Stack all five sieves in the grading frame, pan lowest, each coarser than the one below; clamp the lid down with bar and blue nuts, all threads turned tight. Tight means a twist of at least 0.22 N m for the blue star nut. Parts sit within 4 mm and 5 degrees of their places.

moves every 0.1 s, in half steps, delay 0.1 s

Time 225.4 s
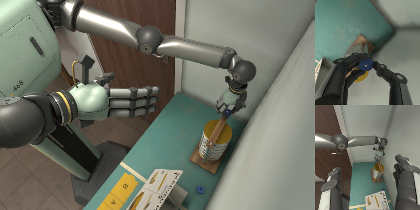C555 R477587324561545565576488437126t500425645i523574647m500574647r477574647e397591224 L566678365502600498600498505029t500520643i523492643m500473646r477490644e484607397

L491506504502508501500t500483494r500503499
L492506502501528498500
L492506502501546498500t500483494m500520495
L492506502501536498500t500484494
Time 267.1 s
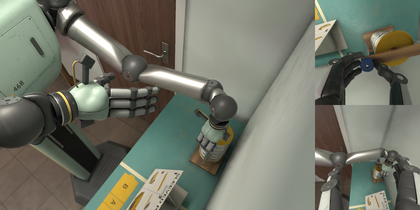C555 R477587324561545565576488437126t500425645i523574647m500574647r477574647e397591224 L541677329502600500587499549031t500524645i523481646m500476647r477479646e470622378

L494498499501618498500t500494499i500501500m500501500
L493496501500620500500t500496499
L491496500500602500500t500498499
L492498502500578500500t500499500i500499500m500500499r500499500
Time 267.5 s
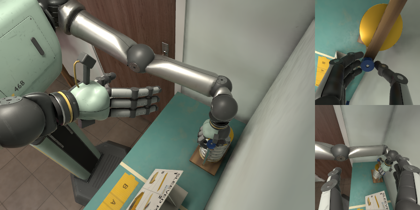C555 R477587324561545565576488437126t500425645i523574647m500574647r477574647e397591224 L542677329502600499593498464032t500525645i523482646m500476647r477480646e476612379

L492498502500524500500t500499500m500499500
L494496503499466502500t500499500i500498500m500498500r500498500
L494496503499420502500t500500499i500498500m500498500r500498500e488524498
L495498504499392502500t500501499i500497500m500497500r500497500
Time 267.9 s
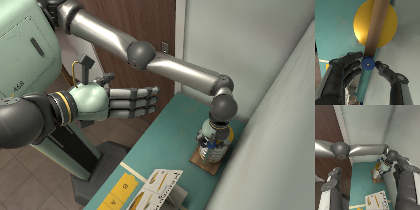C555 R477587324561545565576488437126t500425645i523574647m500574647r477574647e397591224 L542677328502600499592498460035t500527646i523481646m500475646r477479646e478609379

L494500506499380502500t500503499i500495500m500496500r500495500
L497500505499378502500t500503499i500496500m500497500r500496500
L498498503500382500500t500502500i500495500m500499500r500497500
L498498503500380500500i500496500r500498500
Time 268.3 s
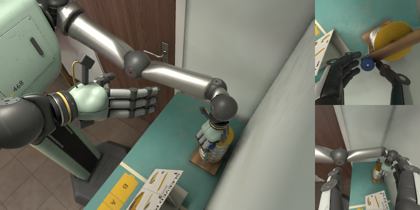C555 R477587324561545565576488437126t500425645i523574647m500574647r477574647e397591224 L541677328502600499589499545041t500530645i523476646m500471646r477475646e473618378

L496498503499380502500t500499500
L498498503499382502500t500499500i500498500
L498498503500382500500r500499500
L497498505500380500500
